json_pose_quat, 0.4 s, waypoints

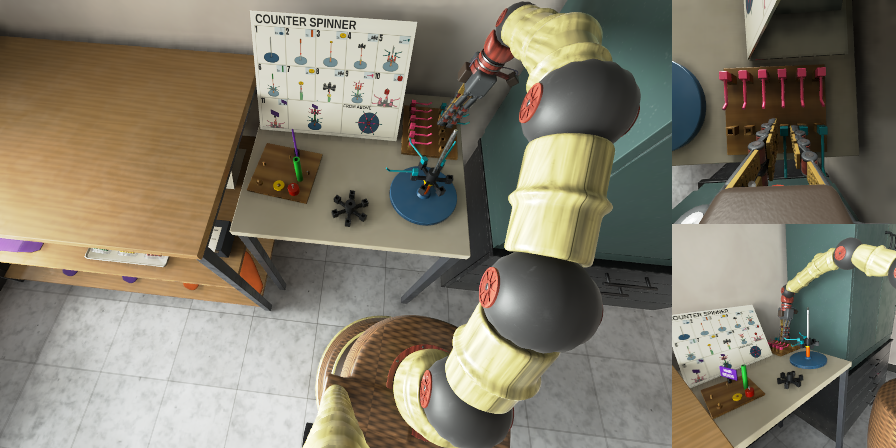R 757 47 56, -2 21 -98, 99 11 0, 20. Base. Camera 38 206 734, 41 10 -91, 24 -97 0
{"arm": {"position": [0.757, 0.047, 0.056], "rotation": [0.079, -0.662, -0.742, -0.070], "gripper": 0.020}, "base": [0.000, 0.000, 0.000]}

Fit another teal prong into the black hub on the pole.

{"arm": {"position": [0.757, 0.048, 0.055], "gripper": 0.000}}
